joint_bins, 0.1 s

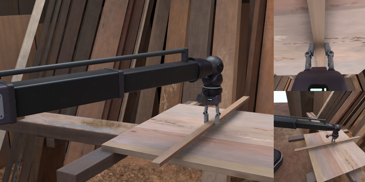R joints -19 300 279 0 -90 -23, 1053 341 97, 0 0 -100, -66 75 0, 26. Torso joints 483. Camera 358 -960 541, 30 93 -22, 95 -31 -2

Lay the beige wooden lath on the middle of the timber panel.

130 130 130 128 128 126 55 127
